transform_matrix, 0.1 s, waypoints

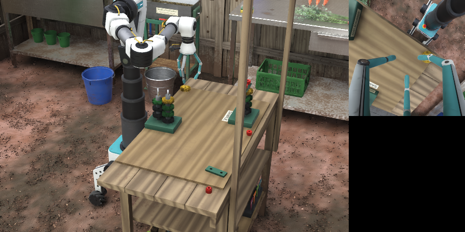R 386 -106 133, -1 0 -100, -4 100 0, 73, tips 0 -43 200, 37 21 200, -37 22 200. Base. Camera 1269 -2302 1290, -34 79 -51, 92 40 0
matrix: -0.999 -0.040 -0.005 0.386 -0.040 0.999 -0.004 -0.106 0.005 -0.004 -1.000 0.133; gripper: 0.073; thumb: 0.000 -0.043 0.200; index: 0.037 0.021 0.200; middle: -0.037 0.022 0.200
base: 0.000 0.000 0.000

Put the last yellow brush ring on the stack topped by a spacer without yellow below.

matrix: -0.999 -0.041 0.000 0.349 -0.041 0.999 0.000 -0.030 0.000 0.000 -1.000 0.072; thumb: 0.000 -0.043 0.199; index: 0.037 0.022 0.199; middle: -0.037 0.022 0.199
